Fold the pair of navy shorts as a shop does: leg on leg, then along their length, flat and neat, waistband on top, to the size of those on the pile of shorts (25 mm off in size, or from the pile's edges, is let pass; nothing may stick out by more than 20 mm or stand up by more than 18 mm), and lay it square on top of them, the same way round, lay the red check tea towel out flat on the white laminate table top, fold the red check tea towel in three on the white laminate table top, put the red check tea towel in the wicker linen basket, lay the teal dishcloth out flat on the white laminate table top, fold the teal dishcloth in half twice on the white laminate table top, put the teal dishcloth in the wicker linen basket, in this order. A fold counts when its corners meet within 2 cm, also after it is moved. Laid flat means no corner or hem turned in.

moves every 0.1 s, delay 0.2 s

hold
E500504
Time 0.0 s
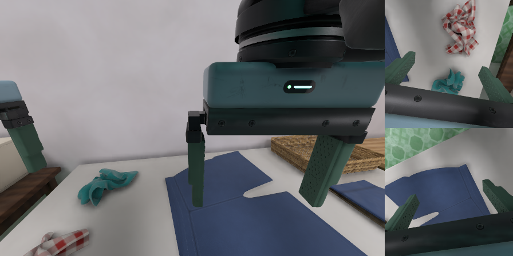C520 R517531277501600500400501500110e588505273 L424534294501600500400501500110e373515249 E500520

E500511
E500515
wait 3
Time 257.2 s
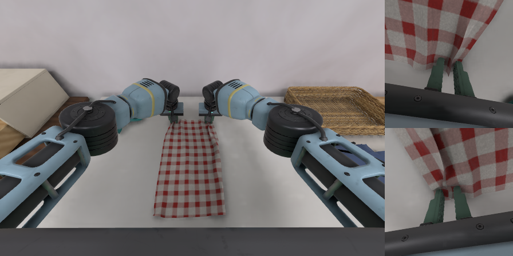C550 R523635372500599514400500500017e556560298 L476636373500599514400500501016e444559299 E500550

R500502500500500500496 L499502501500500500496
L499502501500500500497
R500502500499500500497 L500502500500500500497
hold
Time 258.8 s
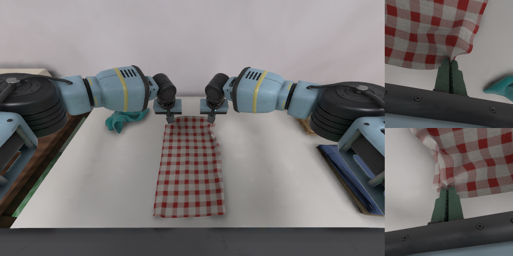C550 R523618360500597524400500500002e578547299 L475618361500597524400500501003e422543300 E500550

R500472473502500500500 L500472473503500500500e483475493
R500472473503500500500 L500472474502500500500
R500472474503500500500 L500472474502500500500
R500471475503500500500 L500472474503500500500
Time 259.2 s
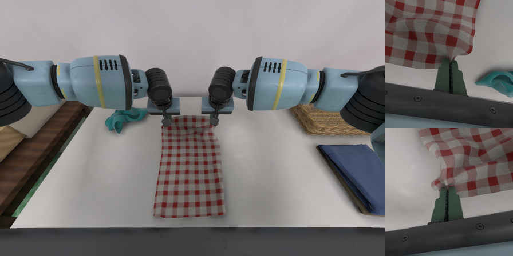C550 R523607350500596528400500501002e587537297 L475607351500596528400500501003e412532297 E500550

R500471474503500500500 L500472474503500500500
R500471474e510480493 L500471475502500501500
R500470476501500500500 L500469476
R500469478500500499500 L501468477e494479491
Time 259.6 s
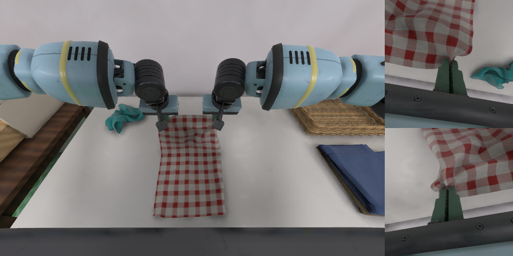C550 R523593338500594533400500501002e593530294 L475593338500594533400500501003e406524293 E500550

R500468478498500500500 L500468479498500500500e494478490
R500466479497500500500 L500467480497500500500
R500466480497500500500 L501466480497500500500
R499467480497500500500 L500467480497499500500
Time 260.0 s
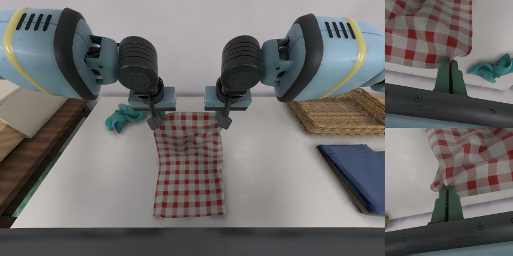C550 R523579328500595532400500501002e596522291 L475579328500595532400500501003e403515290 E500550

R499466481497500500500e502480492 L500466481497499500500
R500466481497500500500e500478491 L500466481497500500500
R500465482497500500500 L500466482497500500500
R500464485497500500500 L500464484497500500500e500481489
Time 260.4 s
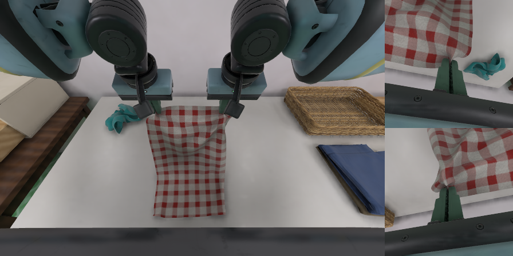C550 R523564319500596529400500501002e597514287 L475564320500596528400500500003e401508286 E500550

R500463488497500500500 L501463488497500500500
R500462491497499500500 L501462491497500500500
R500462493497499499500 L500462494497500500500
R500462495497500499500 L500462495497500500500
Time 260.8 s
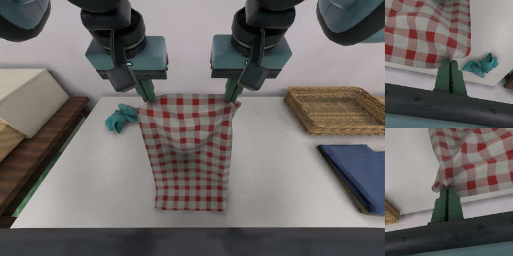C550 R522548313500597525400499501002e597506284 L475549314500597524400500500003e401501281 E500550

R499462496497500500500 L500462496497500500500e507484492
R500461496497500500500 L500461496
R500462495498500500500e491482492 L500462496498500501500
R500470496498500500500e492485493 L500470496498500501500
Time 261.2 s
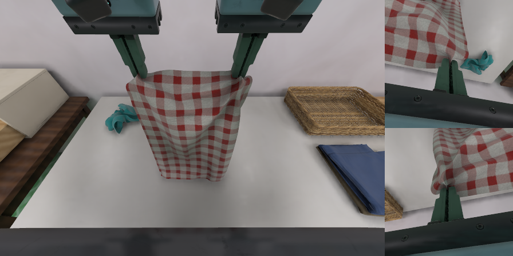C550 R523532311500598520400500500002e594500282 L475532312501598520400500501003e403495278 E500550

R500479498 L500479497498500500500
R500490500 L500489499
R500496500
hold
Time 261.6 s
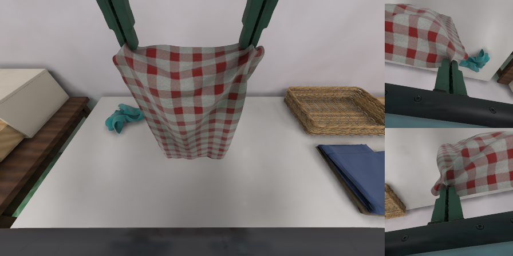C550 R522521310500598518400500500002e591494279 L475521310500598518400500501003e406490276 E500550

R500500500
hold
hold
hold
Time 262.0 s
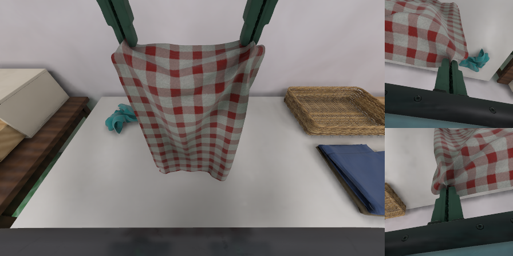C550 R522520310500598518400500500002e591493279 L475520310500598518400500501003e407489276 E500550

R500501499
hold
R500500500
hold
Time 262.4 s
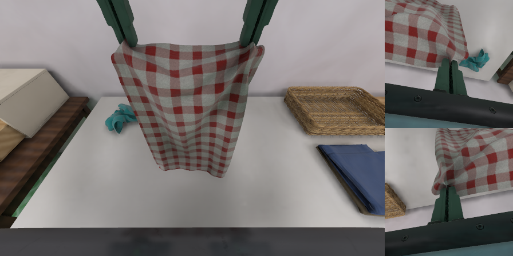C550 R522520310500598518400500500002e591493279 L475520310500598518400500501003e407489276 E500550

hold
hold
hold
hold
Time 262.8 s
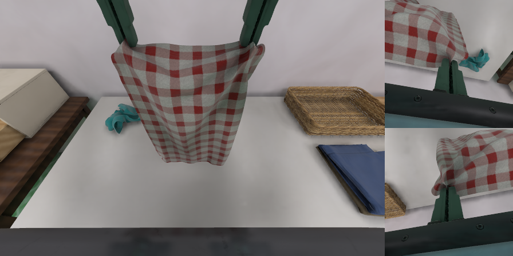C550 R522520310500598518400500500002e591493279 L475520310500598518400500501003e407489276 E500550

hold
hold
hold
hold
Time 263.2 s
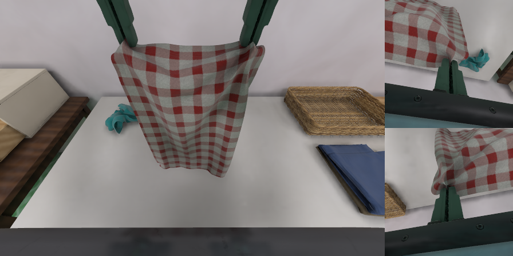C550 R522520310500598518400500500002e591493279 L475520310500598518400500501003e407489276 E500550

hold
hold
L501500499e501504504
Le501511510
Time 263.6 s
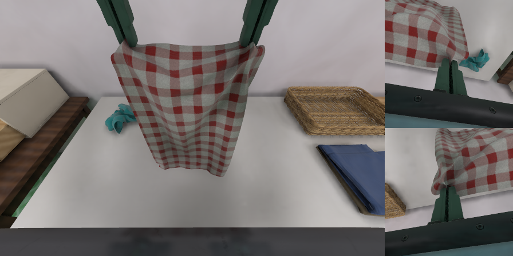C550 R522520310500598518400500500002e591493279 L475520310500598518400500501003e407489276 E500550

Le502516514
Le503517515
Le504517514
hold
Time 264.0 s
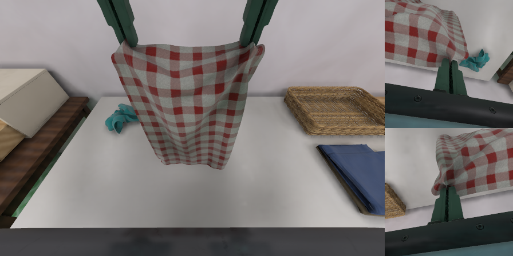C550 R522520310500598518400500500002e591493279 L475520310500598518400500501003e407493279 E500550

hold
hold
hold
hold
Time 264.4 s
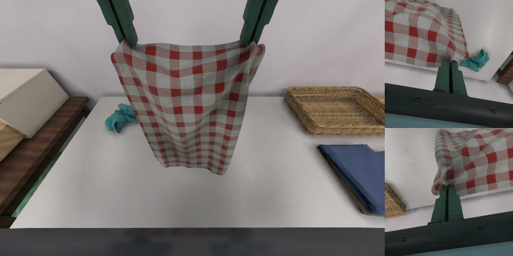C550 R522520310500598518400500500002e591493279 L475519310500598518400500500003e408497282 E500550

hold
Re498506506
Re497513511
Re495516513
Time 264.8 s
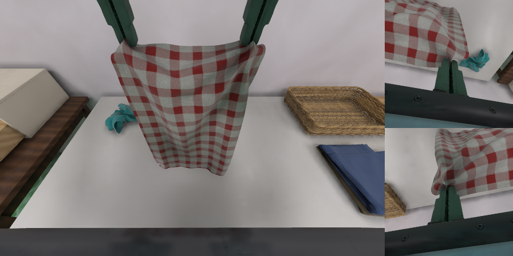C550 R522520310500598518400500500002e591493279 L475519310500598518400500501003e408497283 E500550

Re495515512
hold
hold
hold
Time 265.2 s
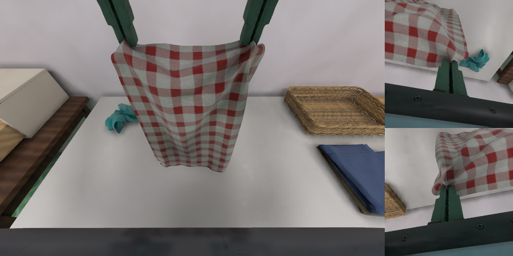C550 R522520310500598518400500500002e589499284 L475519310500598518400500501003e408497282 E500550

hold
hold
B495500500
B484500500
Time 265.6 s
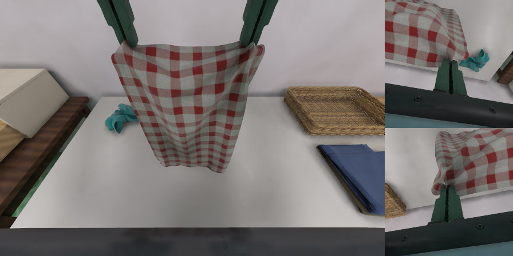C550 R522520310500598518400500500002e589500284 L475520310500598518400500501003e408497283 E500550

B471500500
B459500501
B450500501
B442500501
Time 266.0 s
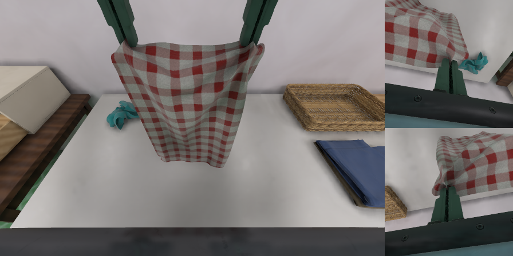C550 R522520310500598517400500500002e589500285 L475520310500599517400500500003e408497284 E500550

B438500501
B436500501
B437500501
B441500501
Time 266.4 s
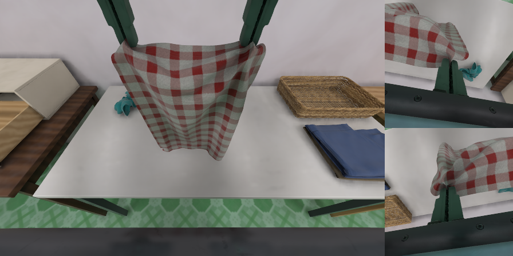C550 R522520310500598518400500500002e589500287 L475520310500598517400500501003e408497286 E500550

B448500501
B456500500
R500501502499500500500 B467500500
R500501502 B479500500
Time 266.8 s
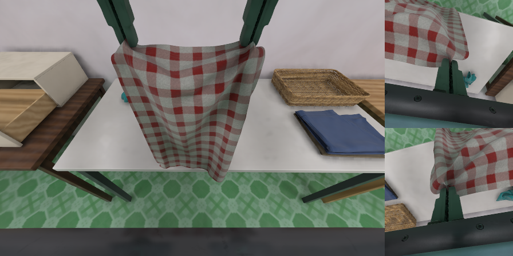C550 R522520310500598518400500500002e589500285 L475520310500598518400500501003e408498283 E500550

hold
hold
hold
hold
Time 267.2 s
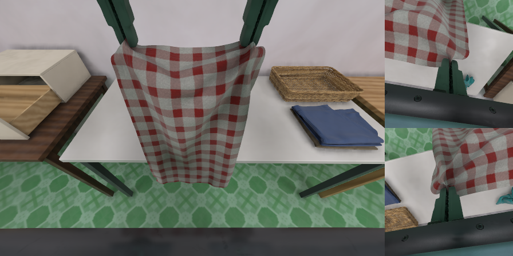C549 R522520310500598518400500500002e589500285 L475519310500598518400500501003e408498283 E500550

hold
hold
hold
hold
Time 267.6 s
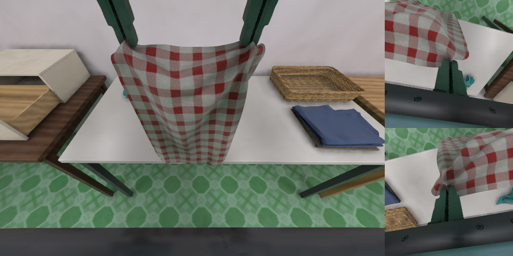C550 R522520310500599517400500500002e589500284 L475520310500598518400500501003e408497283 E500550

hold
hold
hold
hold
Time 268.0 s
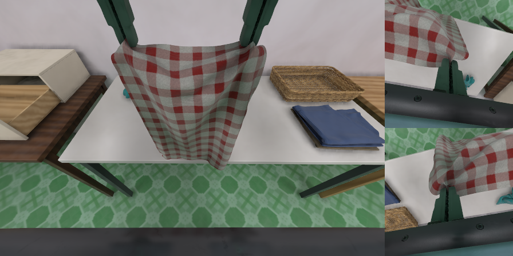C550 R522520310500598517400500500002e589500284 L475520310500598518400500501003e408497283 E500550

hold
hold
hold
hold
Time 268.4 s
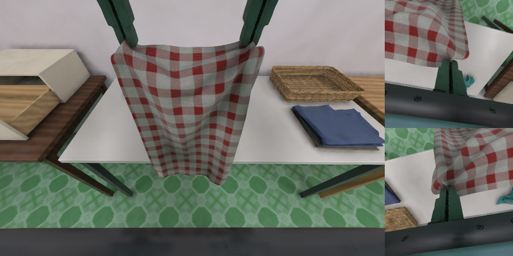C550 R522520310500598517400500500002e589500284 L475520310500598518400500501003e408497283 E500550

hold
hold
hold
hold
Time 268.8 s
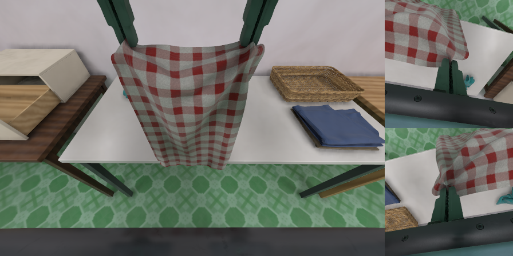C550 R522520310500598517400500500002e589500284 L475520310500598518400500501003e408497283 E500550

hold
hold
hold
hold
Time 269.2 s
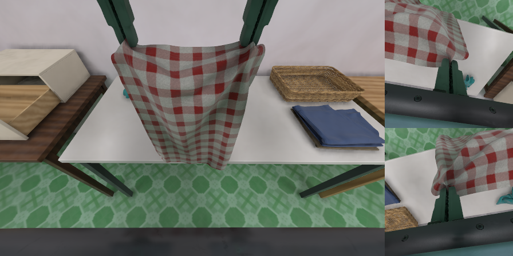C550 R522520310500598517400500500002e589500284 L475520310500598518400500501003e408497283 E500550

hold
hold
hold
hold
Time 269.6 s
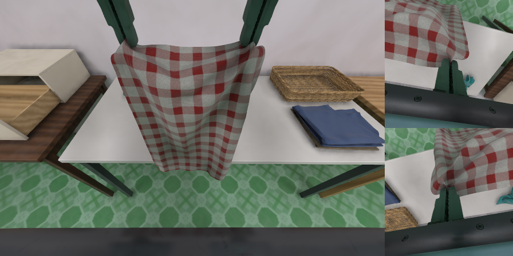C550 R522520310500598517400500500002e589500284 L475520310500598518400500501003e408497283 E500550

hold
hold
hold
hold
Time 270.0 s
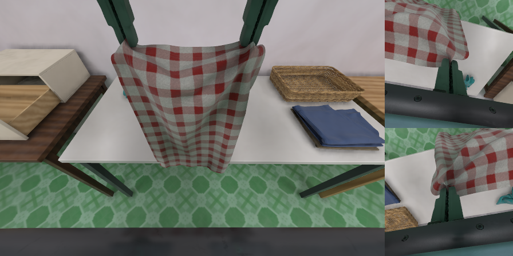C550 R522520310500598517400500500002e589500284 L475520310500598518400500501003e408497283 E500550

hold
hold
hold
hold
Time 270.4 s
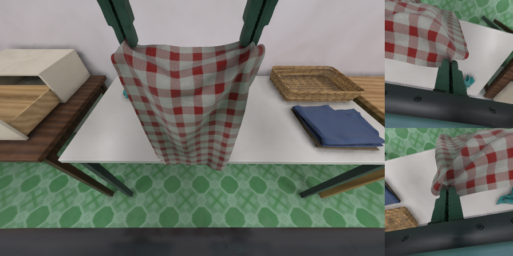C550 R522520310500598517400500500002e589500284 L475520310500598518400500501003e408497283 E500550

hold
hold
hold
hold
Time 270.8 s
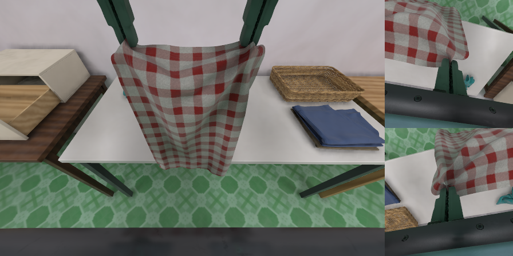C550 R522520310500598517400500500002e589500284 L475520310500598518400500501003e408497283 E500550

hold
hold
hold
hold
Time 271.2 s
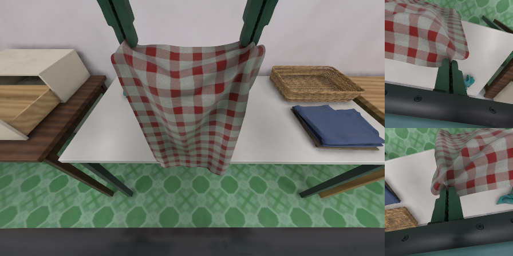C550 R522520310500598517400500500002e589500284 L475520310500598518400500501003e408497283 E500550

hold
hold
hold
hold
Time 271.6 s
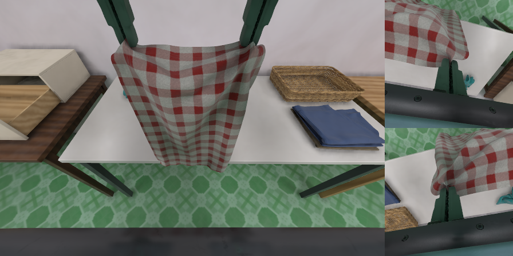C550 R522520310500598517400500500002e589500284 L475520310500598518400500501003e408497283 E500550

hold
hold
R500503494497500500500 L500503494497500500500
R500507487493500500500e503498497 L499507487493500500500e497498497
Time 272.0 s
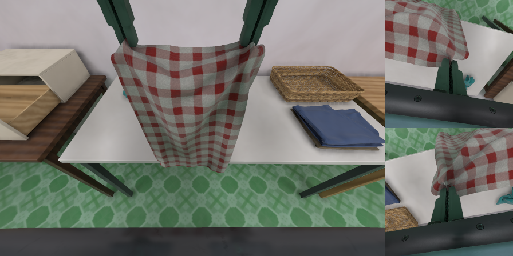C550 R522520310500598517400500500002e589500284 L475520310500598518400500501003e408497283 E500550

R500514481489500500500e506494494 L499514481489500500500e494498496
R499520477487500500500e508495494 L499520477487500500500e493504500
R500528484491500500500e509503498 L499529484491500500500e492512504
R500535494 L499536494496500500500e492516506
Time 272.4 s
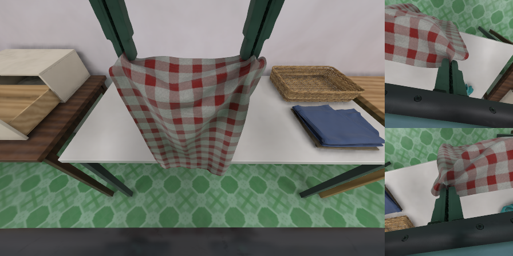C550 R522524303500600506400500500002e590499283 L475524304500600506400500501003e407497282 E500550

R500538499 L500538498e491517506
R500537499 L500537499e491516505
R500538499 L500538499
R500538500 L500538500
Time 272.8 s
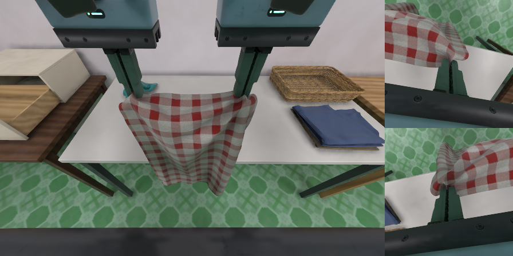C550 R522539300500600500400500501002e594503283 L475539300500600500400500501003e403503284 E500550

R500538501 L500538501501500500500
R500538502501500500500 L500538502
R500538502502500500500 L500537502502500500500
R500537502502500500500e504515504 L499537502502500500500e495514503
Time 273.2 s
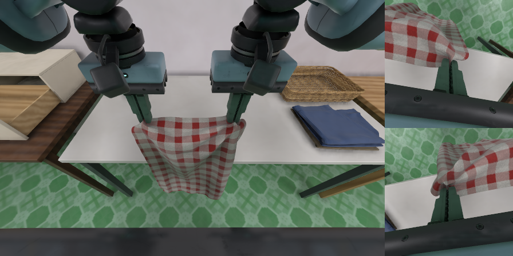C550 R522554300500600500400500500002e597510286 L475554300500600500400500501003e401511287 E500550

R500538503502500500500e503515504 L499538502502500500500
R500537503502500500500e503522506 L500538503502500500500e498522506
R500538503502500500500 L500538503e499526507
R500538503 L500537503501500500500
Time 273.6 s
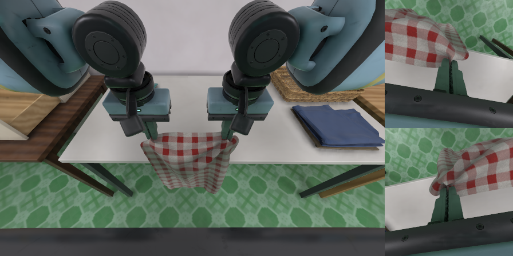C550 R522572301500600503400500500002e598518289 L475572301500600503400500501003e399518289 E500550

R500537502502500500500 L500537503502500500500
R500537502 L500537502
R500538503502500500500 L500538502502500500500
R500538503502500500500 L500538503502500500500
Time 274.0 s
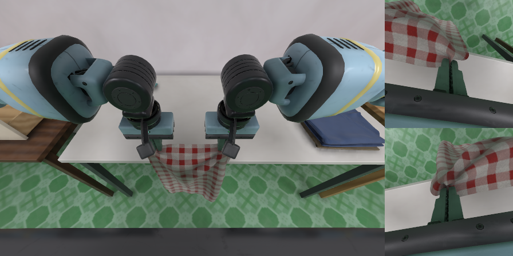C550 R522586302500600505400500501002e598527291 L475586302500600505400500501003e399528291 E500550

R500537504502500500500e499518502 L500537505503500500500e502517503
R501537506502500500500e498517502 L500537507503500500500e502517502
R500536511503500500500e497518502 L500536511e503518502
R500535516503500500500e497519502 L500535515502500500500e503519502
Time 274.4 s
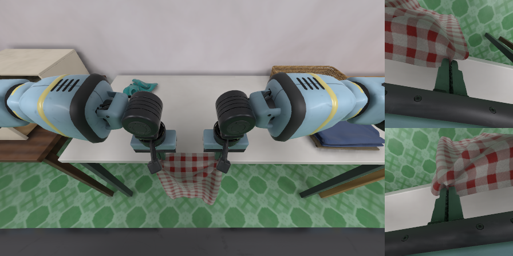C550 R522605303500600508400500501002e597537292 L475605304500600509400500501003e400537292 E500550

R500532520503500501500e496517502 L500532520503500500500e503517501
R500529524 L500529523503500500500e505515502
R500523528502500500500 L500523528e506512502
R500518532502500500500 L500518532502500500500e508509503
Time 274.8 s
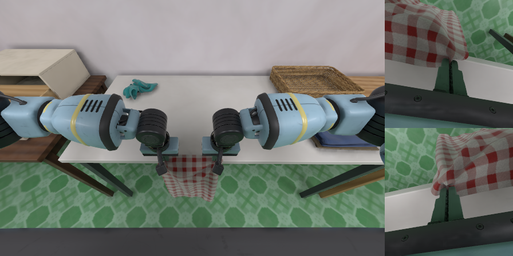C550 R522620311500599512400500501002e596544293 L475620311500599512400500500003e401545293 E500550

R500512535 L500512536e508506503
R500508536 L500507536e510504504
R500504538 L500503537e511502504
R500503537 L500503536e514503505
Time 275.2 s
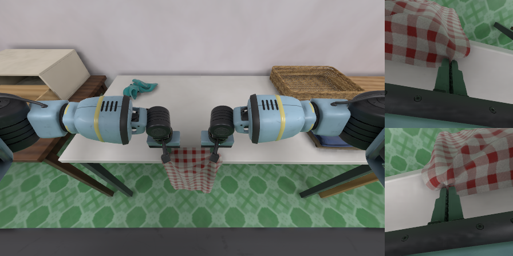C550 R522627323500599513400500501002e592549294 L475627323500599514400500501003e405549295 E500550

R500502530 L500503530e512503504
R499502521 L500502521e509503503
R500501511 L501501511e505501501
R500500503 L500500504
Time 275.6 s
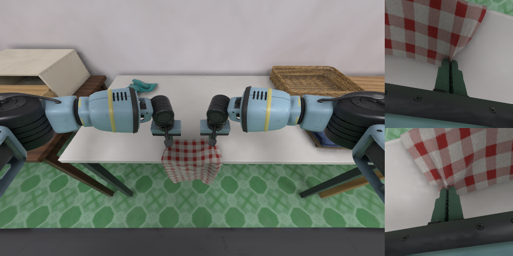C550 R522629339500599513400500501002e587550296 L475629339500599514400500501003e411550296 E500550

L500500500
hold
hold
hold
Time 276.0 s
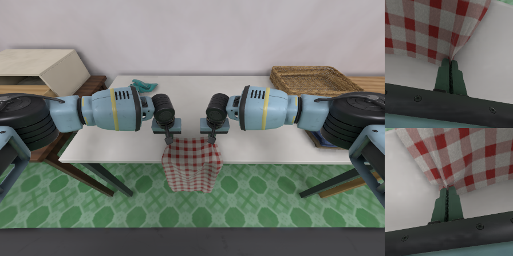C550 R522629341500599514400500501002e586551297 L475629341500599514400500501003e412551297 E500550

hold
hold
hold
hold
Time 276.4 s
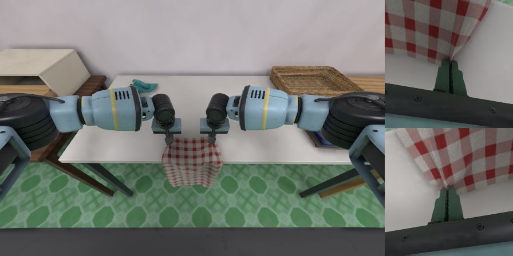C550 R522629341500599514400500501002e586551297 L475629341500599514400500501003e412551297 E500550

hold
hold
B503500500
B513500500
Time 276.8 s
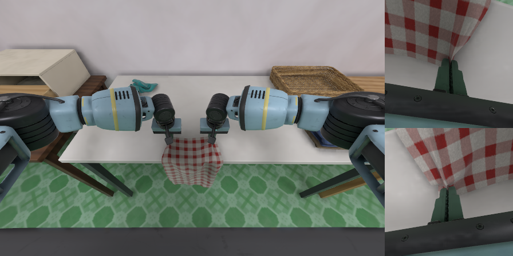C550 R522629341500599514400500501002e586551297 L475629341500599514400500501003e412551297 E500550

B528501500
B543501501
B553501501
B558501501
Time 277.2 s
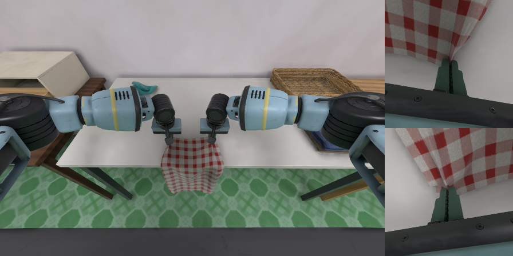C549 R522629341500599514400500501002e586551296 L475629342500599515400500501003e412551296 E500550

B557501500
B551501500
B541501500
B527501501
